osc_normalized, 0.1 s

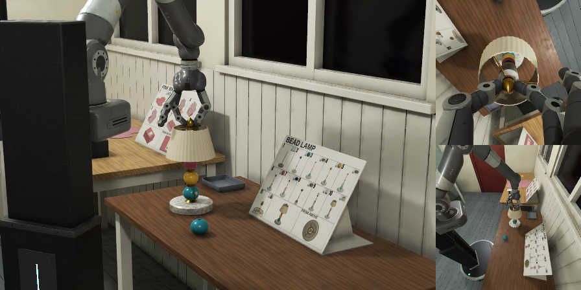R 635 -36 321, 0 0 -100, -32 95 0, 19, tips 0 -22 176, 30 95 176, 0 20 178, -30 95 176. Base. Camera -1378 -1000 749, 90 38 -23, 39 -92 0

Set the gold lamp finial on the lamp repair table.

[0.000, 0.000, 0.000, -0.011, -0.009, 0.302, 0.94, 0.000, 0.000, 0.000, 0.000, 0.000, 0.000, 0.000, 0.000, 0.000, 0.000, 0.000, 0.000, 0.000, 0.000, 0.000]
